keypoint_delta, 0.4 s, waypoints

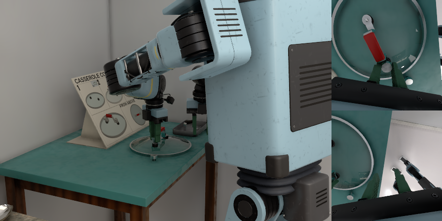R 131 445 1463, 0 100 2, 100 0 -5, 38. L -41 476 1479, 1 100 1, 53 0 -85, 23. Base. Camera 528, 0 24 97, 100 0 0

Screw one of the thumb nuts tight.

R500500500 L501500500530500517466500484 B500500500
